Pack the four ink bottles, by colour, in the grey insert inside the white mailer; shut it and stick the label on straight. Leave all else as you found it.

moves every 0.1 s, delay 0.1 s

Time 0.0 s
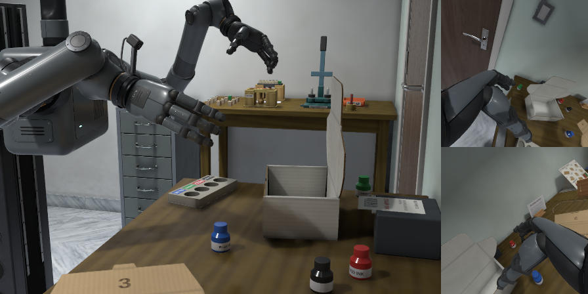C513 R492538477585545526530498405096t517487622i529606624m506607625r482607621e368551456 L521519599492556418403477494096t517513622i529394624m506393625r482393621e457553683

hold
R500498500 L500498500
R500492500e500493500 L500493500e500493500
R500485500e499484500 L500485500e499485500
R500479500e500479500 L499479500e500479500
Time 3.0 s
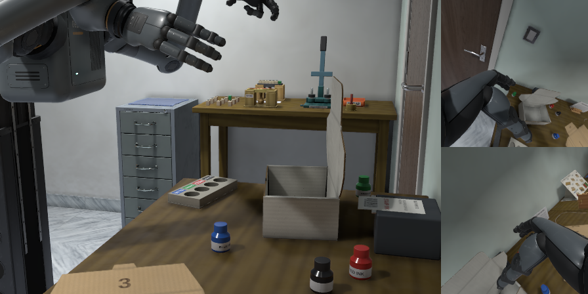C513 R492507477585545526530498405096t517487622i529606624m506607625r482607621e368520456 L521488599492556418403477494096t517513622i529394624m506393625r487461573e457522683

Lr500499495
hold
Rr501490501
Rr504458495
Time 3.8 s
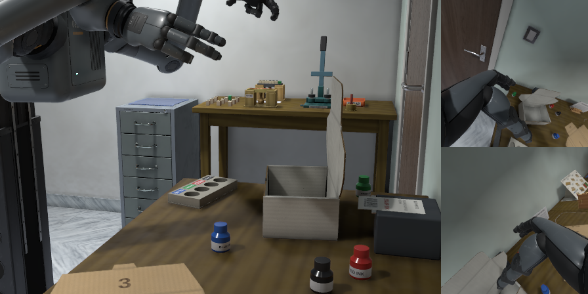C513 R492507477585545526530498405096t517487622i529606624m506607625r487540580e368520456 L521488599492556418403477494096t517513622i529394624m506393625r487460567e457522683

Rr500500493
Lt500499500
Rt500504501i500498500m500498500r500500499 L498501496501501499500t500497501i500501500m500501500
Rt500515504i500493502m500492501r500500497 L495504489504504498500t500489503i500505502m500506501r500500498
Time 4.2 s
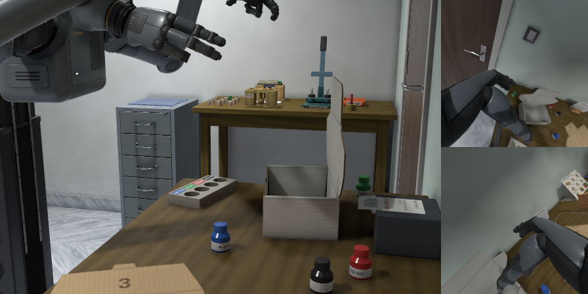C513 R492507477585545526530498405096t517487622i529606624m506607625r487540567e368520456 L521488599492556418403478494096t517513622i529394624m506393625r487460567e457522683

Rt500503501i500496501m500495500r500500499 L493507483506506497500t500496501i500503501m500501500r500500499
Rt500501500m500500499 L492508480507506496500t500492502i500506502m500503500r500500499
Rt500499499i500497500m500497499r500500501 L491512479507506496500t500501499i500503500r500500501
Rt500504501m500497500 L490516478507507496500t500500499i500503500m500504500
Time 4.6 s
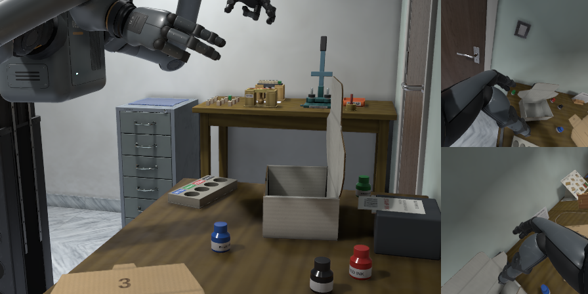C513 R492507477585545526530498405091t517494624i529601625m506602624r487540566e368520456 L517492591488564424401483501089t517504624i528400625m506397625r487460566e459521682

Rt500514502i500493501m500492501r500501498 L491521478508507496500t500500499i500502499m500504500
Rt500504500i500497500m500495501r500500501 L491526478508507496500t500498500i500502500m500504500
Rt500500499i500497500m500495500r500500501 L491530478507507496500t500496500i500504500m500504500
Rt500497498i500498499m500497499 L491533478507507495500t500496500m500504500
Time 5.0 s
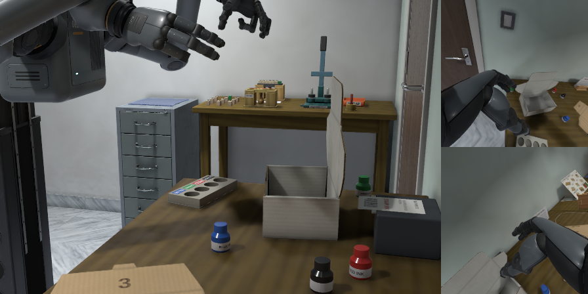C513 R492507477585545526530498405076t517502625i528594625m506595625r487540566e368520456 L513502582485573433401488510085t517503624i528403625m506402625r487460567e461520681

Rt500500499i500497499m500496499 L491536478508507495500t500495500i500504500m500505500
Rt500503500i500496500m500496500 L490538478508507496500i500503500m500505500
Rt500505500i499495500m500495500 L490540478507507496500t500495500i500503500m500505500
Rt500505500i500495500m500495500 L491541478507507496500i500504500m500505500
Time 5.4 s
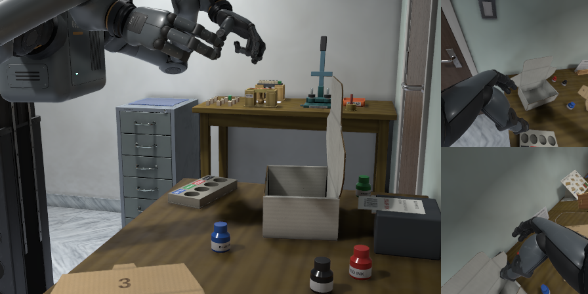C513 R492507477585545526530498405072t517502624i528590625m506590624r487540567e368520456 L508519573484581444402494520074t517498624i528408625m506408625r487460567e462524678

Rt500504500i500495500m500495500 L491541478508507496500t500495500m500505500
Rt500504500i500496500m500496500 L491541478508507496500i500504500m500505500
Rt500504500i499495500m500495500 L490542478507507496500t500495500i500504500m500505500
Rt500504500i500495500m500496500 L490542479507507496500m500504500
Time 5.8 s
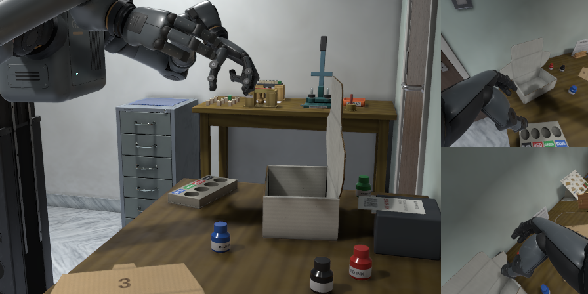C513 R492507477585545526530498405060t517507624i527584625m506584624r487540567e368520456 L504537563483588456405497530063t517493624i527413625m506414625r487460567e464528674

Rt500504500i500495500m500495500 L490542479508507496500t500495500i500504500m500505500
Rt500505500i500496500m500496500 L490542478508507495500t500496500i500504500
Ri500495500m500495500 L490541477507507495500t500496500i500504500m500505500
Rt500504500m500496500 L490541478507507496500t500496500i500504500m500504500
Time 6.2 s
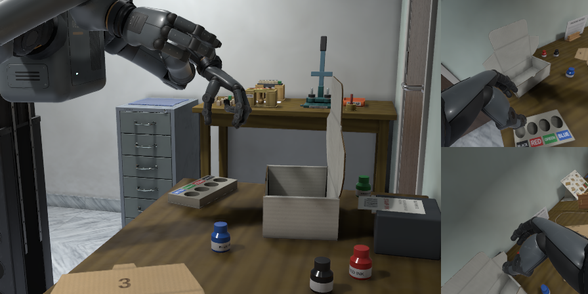C513 R492507477585545526530498405049t517513624i526578625m506578624r487540567e368520456 L499556554486594468408500540053t517488624i527418625m506419625r487460567e466535666

Rt500504500 L490541479507506496500t499496500i500505500m500505500e505510480
Rt500504500 L491540479507506496500t499496500i500505500m500504500
Rt500507499i500496499m500496499r500500499 L492535482506506496500t500496500i499505500m500503500
Rt501515497i499492498m500492498r500500497 L494527486505505497500i500503500m500502500
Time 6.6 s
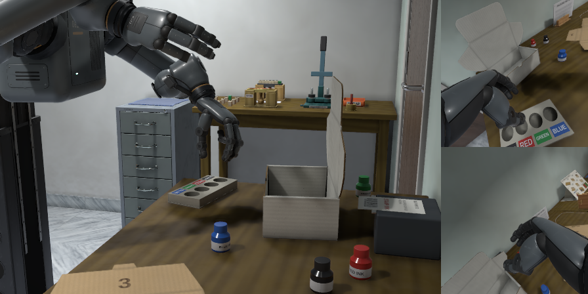C513 R492507477585545526530498405041t517517624i526575625m506575624r487540567e368520456 L495574545489597480413500549043t517483624i526423625m506425625r487460567e468540657

Rt499500500i500501500m500501500r500499500 L496516492503503499500t501488498i500506499m500507498r500500498
Rt499495501m500504501r500500501 L498505497t500499500i500501500m500501500r500501500
Lm500498500r500500501
Lm500497501r500500501
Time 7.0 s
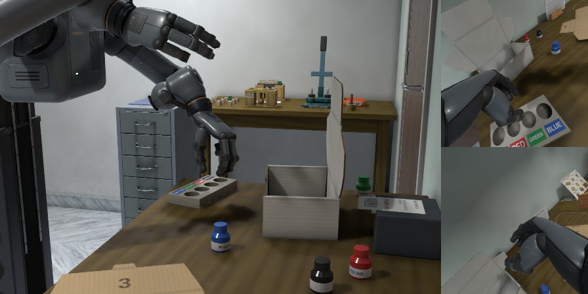C513 R492507477585545526530498405038t517520623i526574624m506574624r487540566e368520456 L493580542490598484415500552033t517477623i526427625m506429624r487460566e468542653

Lt500501500i500501500m500500501
L500506499t500497500i500503500m500502500
L500515497t500499500i500502500m500501500
L499520496t500498500i500502500m500502500
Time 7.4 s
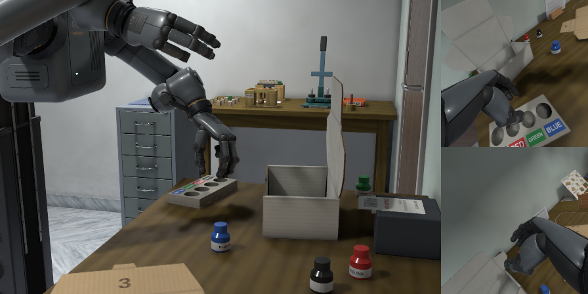C513 R492507477585545526530498405040t516518624i526575624m506575624r487540567e368520456 L493581542490598484415500552034t517478623i526428625m506428625r487460567e468543653

L499520497i500500499m500501500
L499519498
L500517499i500499500
L500512500
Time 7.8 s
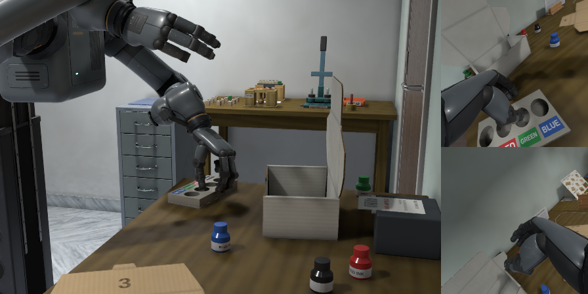C513 R492507477585545526530498405040t516518624i526575624m506575624r487540567e368520456 L493590540490598483415500552032t517477623i526429624m506429625r487460567e465546651

Le501499500
hold
Lm500501500
Lt500496500i500505500m500506500
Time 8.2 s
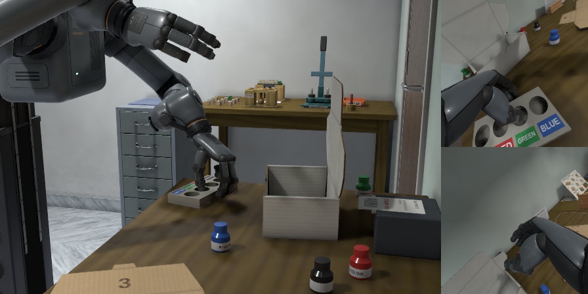C513 R492507477585545526530498405040t516518624i526575624m506575624r487540567e368520456 L493592540490598483415500552032t517477623i526428625m506429625r487460567e465546651

hold
Lt500496500i500505500m500506500
Lt500496500i500505500m500506500
Li500505500m500506500
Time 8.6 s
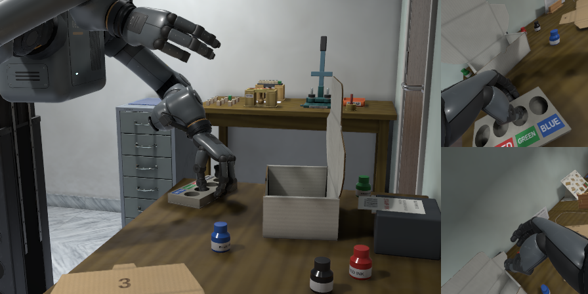C513 R492507477585545526530498405040t516518624i526575624m506575624r487540567e368520456 L493592540490598483415500552022t517473623i525434625m506436625r487460567e465546651

Lt500497500i500505500m500506500
Lt500501500i500505500m500501499
Li500505500
Li499506500
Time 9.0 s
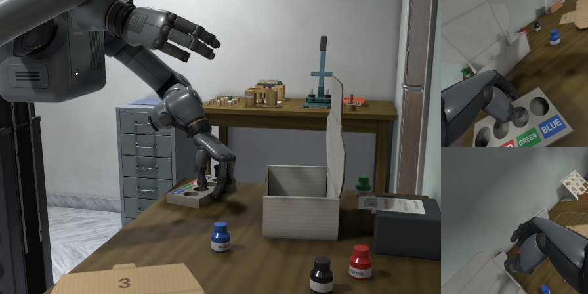C513 R492507477585545526530498405040t516518624i526575624m506575624r487540567e368520456 L493592540490598483415500552016t517472624i525440625m506440625r487460567e465546651

Lt500495499i500501499m500503499
L500500500t501489498i500502499m500505499r500500498
Lt501485496i500504498m500506498r500500497
Li500506498m500506498r500500497
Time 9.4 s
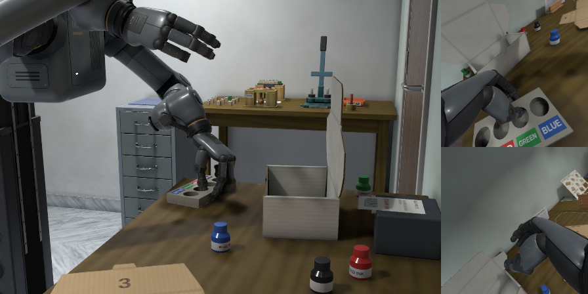C513 R492507477585545526530498405040t516518624i526575624m506575624r487540567e368520456 L493592540490598483415500552014t517471623i525440625m506441624r487460566e465546651

Li499507497m500507497r500500497
Lr500500497
Lt501487497r500500497
Lr500500497
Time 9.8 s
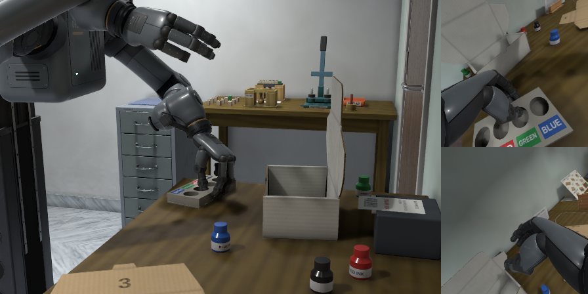C513 R492507477585545526530498405040t516518624i526575624m506575624r487540567e368520456 L493592540490598483415500552013t517471623i525441624m506441624r487460562e465546651

L500493500
L500483500r500499497
L499475501500499500500
L496470503500498500500
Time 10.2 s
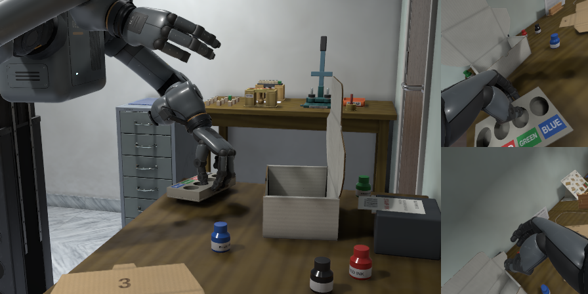C513 R492507477585545526530498405040t516518624i526575624m506575624r487540567e368520456 L493587540490598483414500552013t517471624i525441624m506441624r487459558e466546651

L488470507500494500500r500499499
L477474514500488500500
L474480516501487500500e493505504
L479486513501489500500e496503502
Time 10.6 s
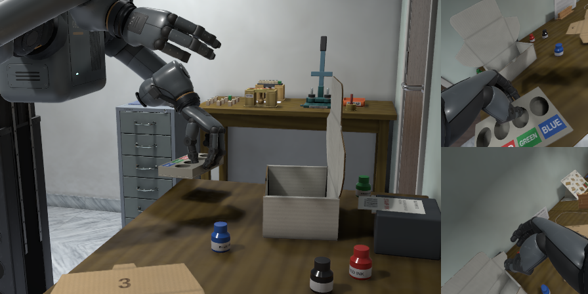C513 R492507477585545526530498405040t516518624i526575624m506575624r487540567e368520456 L487575545492598482409500541013t517471624i525441624m506441624r487458557e465545653

L487492508500493500500
hold
hold
hold
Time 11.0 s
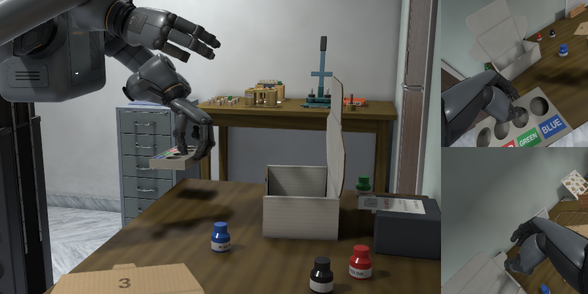C513 R492507477585545526530498405040t516518624i526575624m506575624r487540567e368520456 L482572548494598481406500533013t517471624i525441624m506441624r487458557e464546654

hold
B502500495
B508500481
B515499462
